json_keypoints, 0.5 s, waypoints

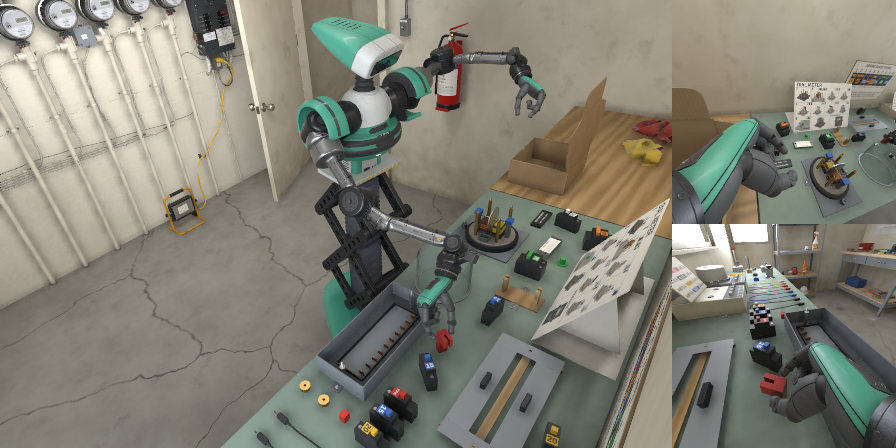R 678 -380 63, 56 -24 -79, -38 -93 1, 19, tips 15 23 125, 16 71 125, 6 43 74, -10 40 66, -22 39 59. L 417 371 344, 12 -70 -70, -98 -18 1, 15, tips 15 -26 125, 15 -68 126, 6 -43 74, -10 -40 66, -21 -39 59. Base. Camera 1108 -993 912, -66 49 -57, 64 76 -9
{"right": {"points": [610.5, -351.1, 158.0, 685.1, -361.6, 62.5, 670.1, -398.1, 63.1], "thumb": [15.2, 22.9, 124.7], "index": [15.5, 71.4, 125.3], "middle": [6.4, 43.3, 74.1], "ring": [-10.1, 40.1, 65.9], "little": [-21.7, 39.2, 59.3]}, "left": {"points": [403.3, 454.6, 428.9, 400.3, 367.6, 344.6, 434.6, 373.7, 344.2], "thumb": [15.2, -25.7, 124.5], "index": [15.2, -68.0, 125.7], "middle": [6.2, -43.1, 73.7], "ring": [-9.6, -40.2, 66.0], "little": [-21.4, -39.3, 59.4]}, "base": [0.0, 0.0, 0.000]}

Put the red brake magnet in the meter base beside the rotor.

{"right": {"points": [610.2, -354.7, 155.6, 683.3, -368.6, 60.2, 671.9, -397.1, 60.6], "thumb": [15.2, 29.9, 124.7], "index": [15.5, 67.4, 125.3], "middle": [6.2, 43.6, 73.7], "ring": [-10.2, 40.2, 65.4], "little": [-21.4, 39.2, 59.4]}, "left": {"points": [403.2, 454.7, 428.9, 400.0, 367.6, 344.6, 434.6, 373.8, 344.2], "thumb": [15.2, -25.3, 124.5], "index": [15.6, -68.0, 125.6], "middle": [6.6, -43.5, 73.1], "ring": [-9.6, -40.5, 65.6], "little": [-21.2, -39.4, 59.4]}, "base": [0.0, 0.1, 0.000]}
